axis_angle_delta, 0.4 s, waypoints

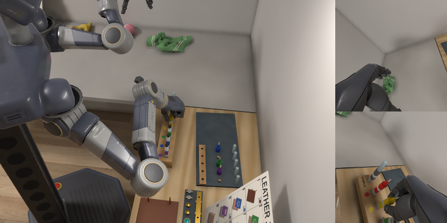R 461 -123 112, 0 0 -100, 99 15 0, 4, tips 15 33 125, 17 60 125, 7 44 73, -10 41 65, -22 40 58. L 478 263 381, 0 0 -100, -100 0 0, 96, tips 15 12 123, 21 -106 124, 4 -106 125, -13 -107 122, -28 -104 102. Base. Camera 97 -908 1041, 28 63 -72, 91 -40 0

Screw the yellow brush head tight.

right position: 0.0 0.0 0.0; gripper: 1.2; thumb: 0.1 -0.5 0.0; index: -0.1 0.6 0.0; middle: 0.0 0.0 0.0; ring: 0.0 0.0 0.0; little: 0.0 0.0 0.0
left position: 0.0 0.0 0.0
base: 0.0 0.0 0.0
